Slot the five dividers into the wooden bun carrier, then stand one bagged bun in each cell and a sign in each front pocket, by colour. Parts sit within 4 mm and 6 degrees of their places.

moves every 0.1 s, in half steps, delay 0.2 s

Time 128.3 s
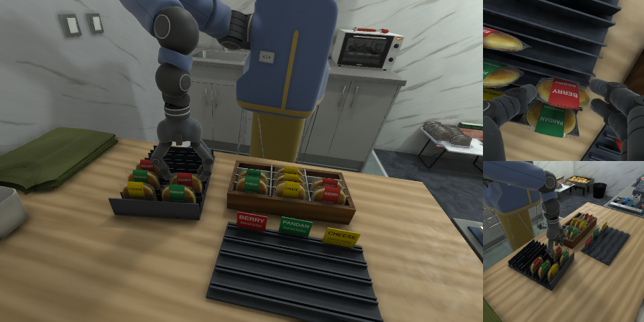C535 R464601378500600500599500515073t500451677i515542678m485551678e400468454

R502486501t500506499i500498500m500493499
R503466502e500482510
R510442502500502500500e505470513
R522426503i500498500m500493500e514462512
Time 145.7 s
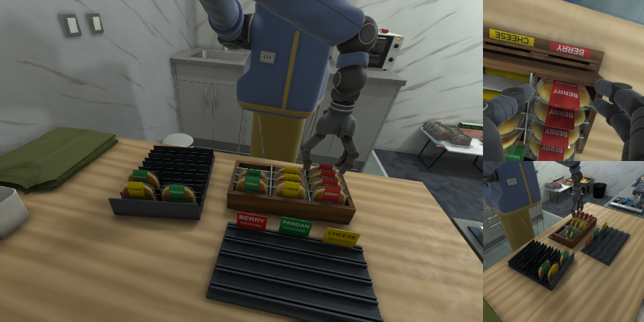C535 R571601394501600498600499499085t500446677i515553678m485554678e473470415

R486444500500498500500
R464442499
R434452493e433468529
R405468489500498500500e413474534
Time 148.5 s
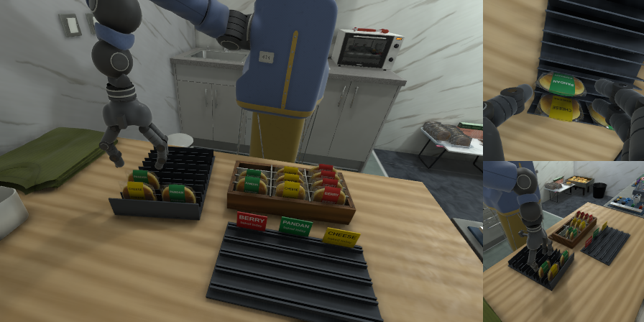C535 R432593380500600499600500510086t500445677i515553678m485554678e386467472

hold
hold
R503496502
hold
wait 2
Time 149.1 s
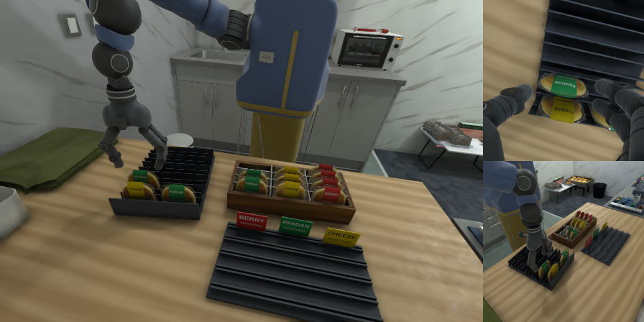C535 R432593380500600499600500510086t500445677i515553678m485554678e386467472

R502516501501498498500
R503534500e488540486
R502540501e482554487
R502532501500498500500e484546491
R503518502
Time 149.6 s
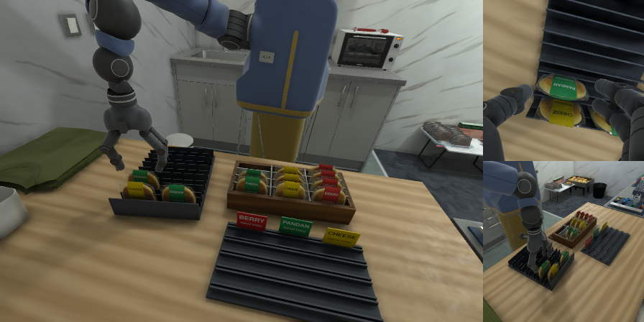C535 R432596380501600500599499511086t500445677i515553678m485554678e385471471

hold
hold
hold
Rt500504500i500496500m500496500
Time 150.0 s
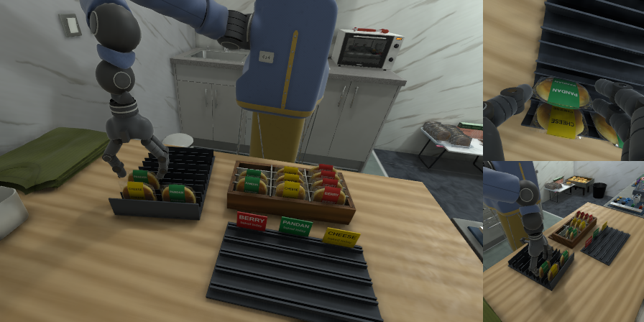C535 R432601380501600500599499512086t500445677i515553678m485554678e383476470

Rt500512500i500488500m500488500
Ri500488500m500488500
Rt500500499i500501500m500499500
Rt500502500i500503500m500497500
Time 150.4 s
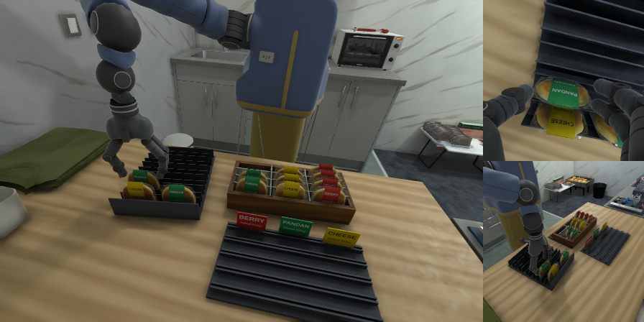C535 R432601380501600500599499512077t500449677i515547678m485550678e383476470

Rt500503500i500502500m500496500
R502494501t500505500
R502476501t500505500i500497500m500494500
R504456501t500505499
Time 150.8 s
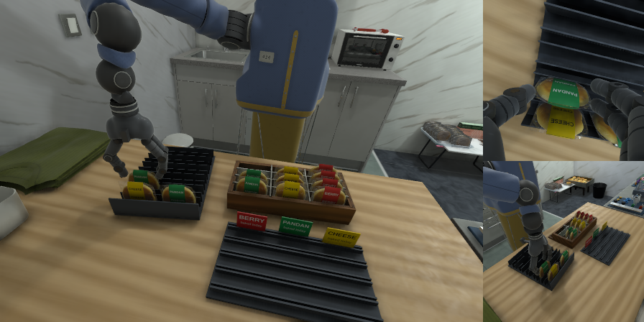C535 R432601380501600500599499512077t500450677i515547678m485550678e383476470

R515440503500502500500t500505499m500493499
R531436505t500505499i500498499m500493499
R561440511502502501500m500492499e520468492
R590446514500504500500t500505500i500498500e531466480
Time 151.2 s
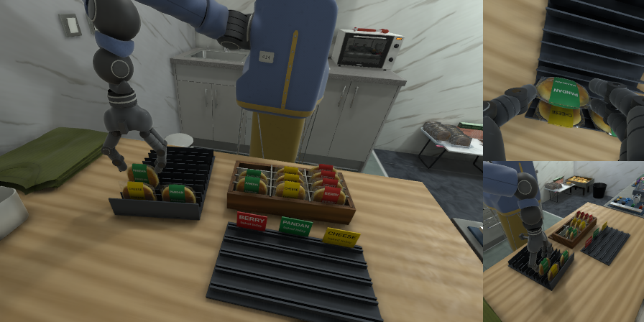C535 R433594380501600500599499511074t500451677i515545678m485550678e384473472

R612456518500504500500
R622464522500506500500
R624468521500506500500e543480459
R623468523501506498500e549478458
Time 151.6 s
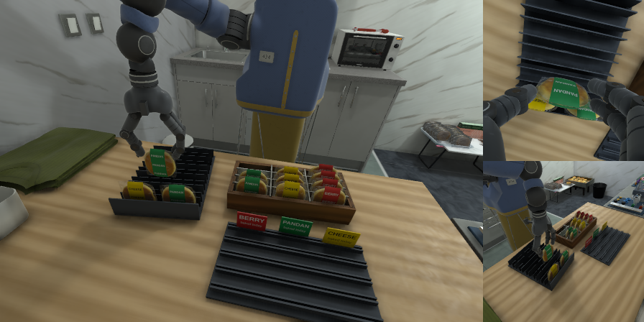C535 R453582383500600499600500508072t500452677i515543678m485549678e391465466

R624468521501506498500e553480456
R624470521501506498500t500505500i500499500m500492500e554484455
R624474521501506498500e558484452
R623480523501506498500t500507499i500498499m500492499e560488449
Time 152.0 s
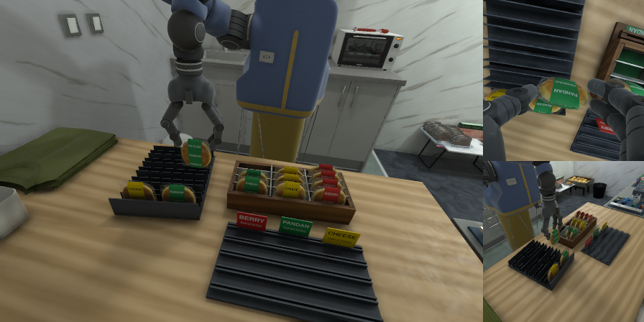C535 R475577386500600499600500504071t500452677i515542678m485549678e400460460

R618492519e561496448
R609506518501504498500e558506448
R589526516i500499500m500491499e549518451
R567540513498504499500
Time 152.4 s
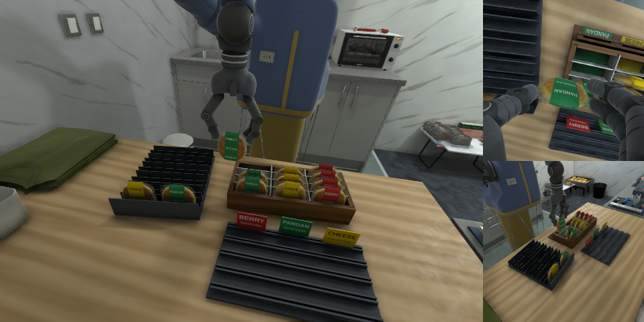C535 R503574391500600500600500500069t500453677i515540677m485548678e417457446

R540546509
R520544507
R508528503501500498500
hold
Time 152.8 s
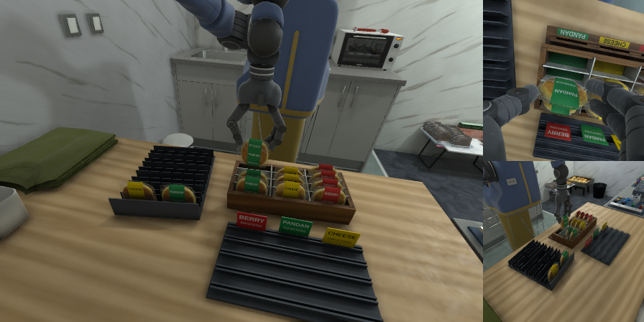C535 R515582393500600499600500497068t500454676i515540677m485548678e422462439

hold
hold
R502518501497500500500
R501540498497498500500
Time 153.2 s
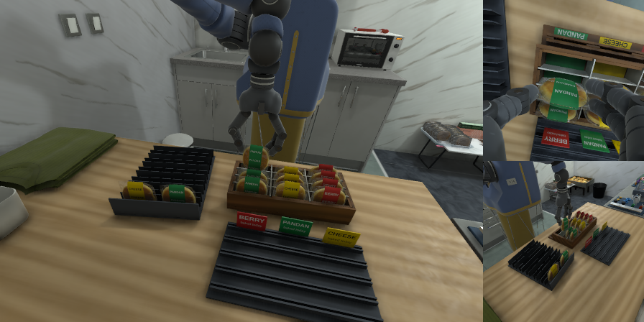C535 R515585393501600500600499498067t500454676i515540677m485547678e422463438

R502554501497498500500e500532483
R502554501e503532482
R500546503e498530486
R503536502
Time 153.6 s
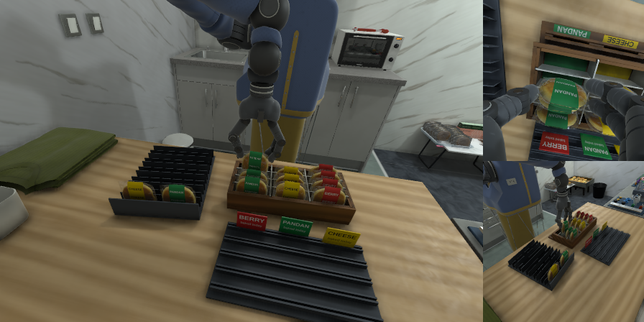C535 R515594393500600498600499498067t500454676i515540677m485547678e423468435

R502518501
hold
R502498501t500506499i500499500m500492499
R503498502
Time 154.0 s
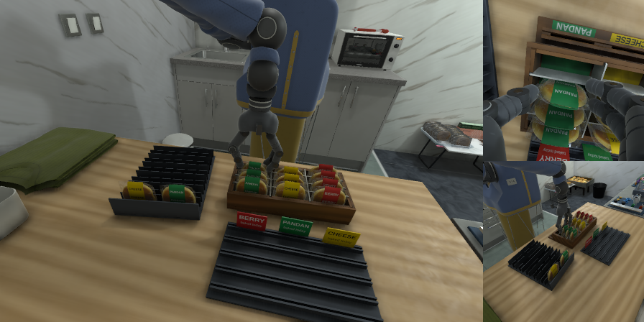C535 R515600392501600498600499498066t500454676i515540677m485547678e423472433

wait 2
Rt500503500m500496500
Rt500499500m500500501
Rt500498500i500502500m500502500
Rt500497500i500504500m500503500
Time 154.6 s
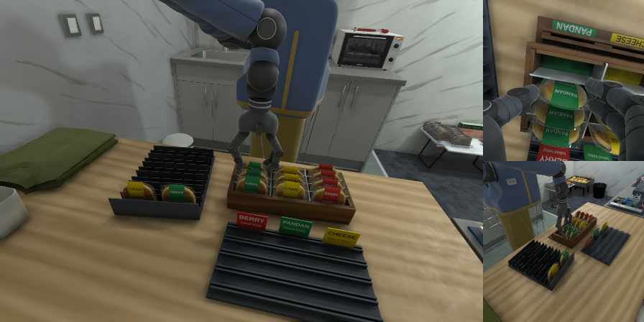C535 R515600393501600498600499498065t500455676i515539677m485547678e423472433

Rt500496500i500505500m500504499
Rt500492500i500512500m500507499
Ri500511501m500505500
Rm500502500
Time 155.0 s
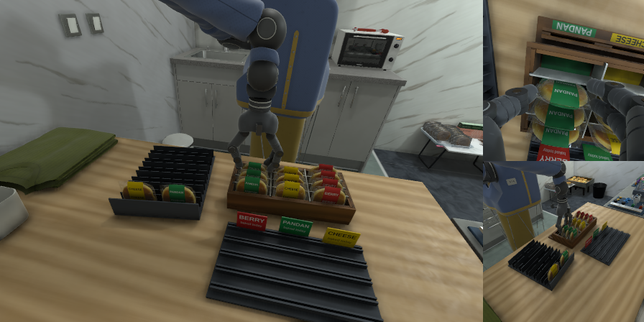C535 R515600393501600498600499498073t500451676i515543677m485550678e423472433

hold
Ri500502500
R502486501
R498464499
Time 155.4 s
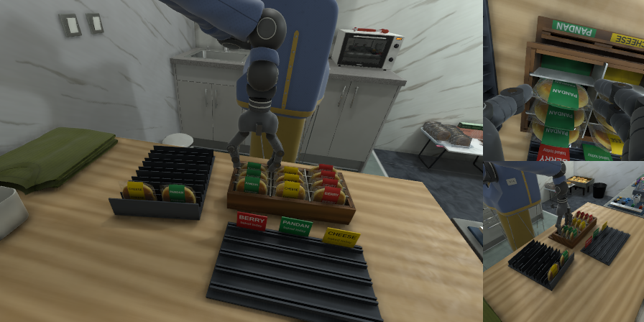C535 R515600393501600498600499498086t500445676i515552678m485554678e423472433

R486448492500498500500
R465444483
R439456469502496501500e465478536
R414472455502494501500e458486539
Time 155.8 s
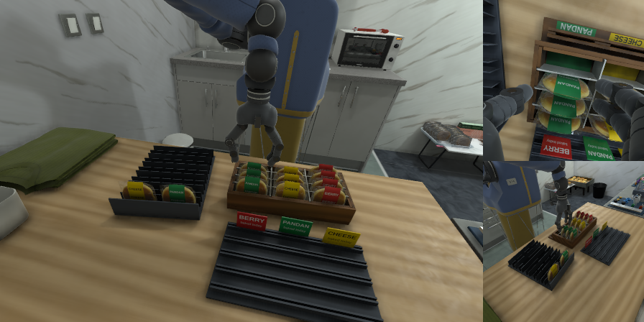C535 R513593391501600498600499499086t500445676i515553678m485554678e421469436

R399486446502494501500e451498539
R393494444500494500500e450508536
R393494444500494500500e458508532
R394494443499494502500e464508526
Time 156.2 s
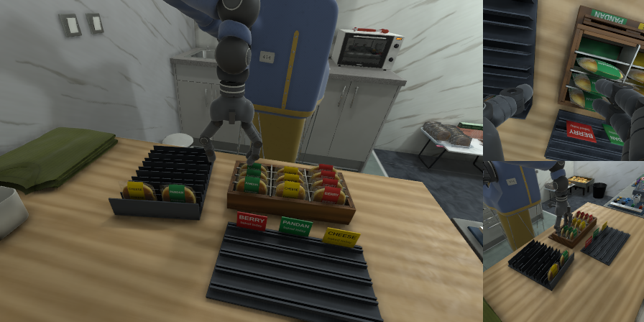C535 R494588382501600499600499503086t500445676i515553678m485554678e413465444

R397498445500494503500e472508519
R404506450e479512512
R423516461499496502500
R450524474
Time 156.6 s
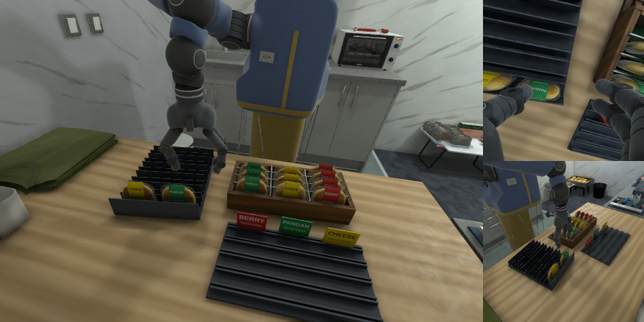C535 R472588370501600500600499508086t500445676i515553678m485554678e405467450

R476520488
R495510497
R502500501
R503498502
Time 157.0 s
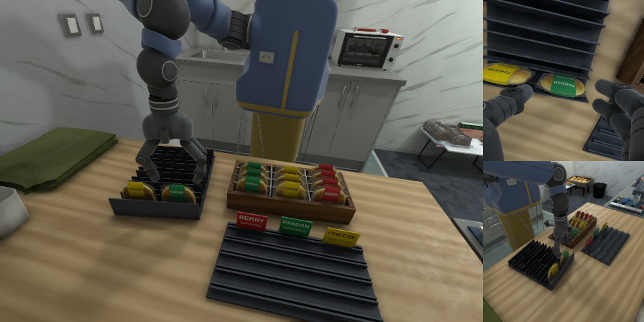C535 R461593365501600500600499509086t500445676i515553678m485554678e402470451

hold
hold
R504516501
R504534501500500503500
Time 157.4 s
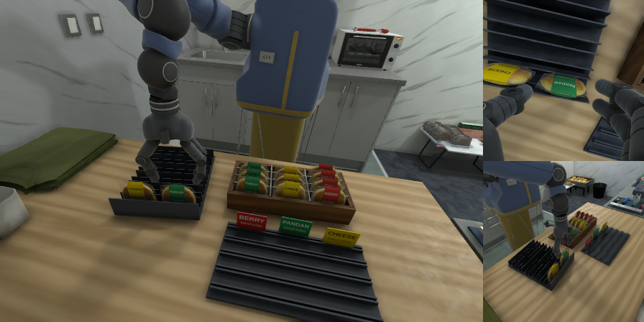C535 R461593365501600499600499509086t500445676i515553678m485554678e402470451

R502542501
R503532500
R503518502
hold
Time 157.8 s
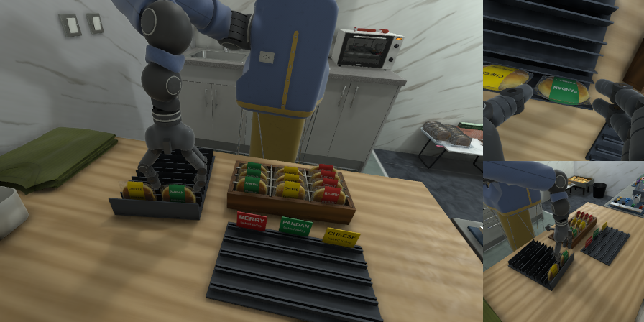C535 R461600365500600500600500509086t500445676i515553678m485554678e402474448

hold
hold
Rt500505500i500496500m500495500
Rt500513500i500488500m500488500
Ri500488500m500488500
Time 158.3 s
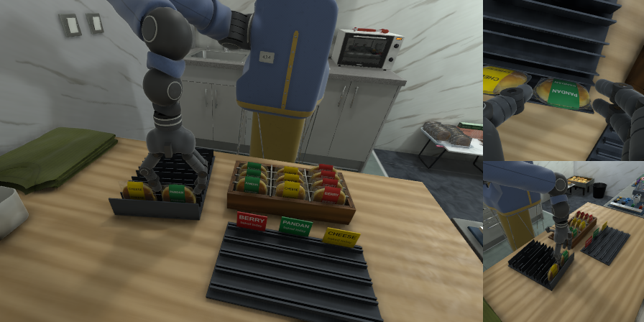C535 R462601365500600500600500509086t500445676i515553678m485554678e402475448

Rt500501500i500499500m500499500
Rt500502500i500503500m500496500
Rt500503500i500503500m500495500
R502494501
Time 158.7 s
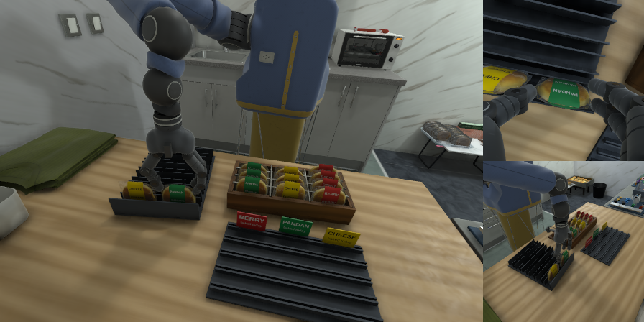C535 R461601365500600500600500509074t500451677i515543678m485551678e402475448

R502476501t500506500i500498500m500494500e502488504
R503456502e503476510
R514440508i500497500m500493500e504470512
R526436516500502500500t500505499m500492499e506470512
